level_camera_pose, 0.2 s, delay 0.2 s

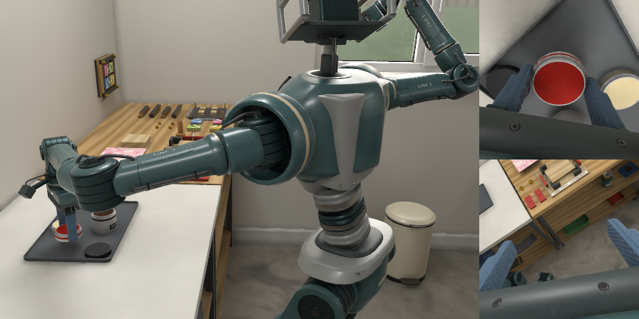R 332 163 1468, -70 67 27, 41 6 91, 110. L -417 580 1006, 0 100 -1, -59 1 81, 62. Base. Camera 633, 0 36 93, 100 -1 0
R583541617430567527541506591110 L396645502500600499441501581062 B500500500

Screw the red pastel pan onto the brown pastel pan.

L403636516500600499411500546054
